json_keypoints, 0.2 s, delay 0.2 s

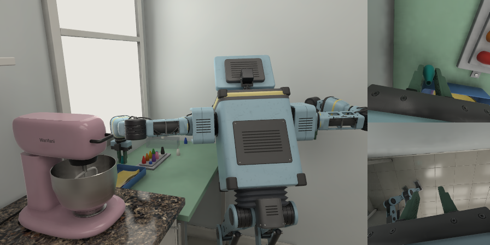R 262 -434 116, 0 0 -100, -25 -97 0, 42. L 221 681 41, 0 0 -100, -42 -91 0, 25. Base. Camera -1231 402 609, 97 -5 -24, -6 -100 -3
{"right": {"points": [262.2, -433.2, 236.2, 269.4, -403.5, 116.1, 254.0, -463.8, 116.4]}, "left": {"points": [220.0, 681.9, 161.0, 211.1, 661.3, 41.0, 229.9, 701.7, 41.0]}, "base": [0.0, 0.0, 0.000]}

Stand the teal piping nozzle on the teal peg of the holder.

{"left": {"points": [228.4, 672.4, 205.4, 221.4, 653.6, 85.5, 236.6, 690.3, 85.4]}}
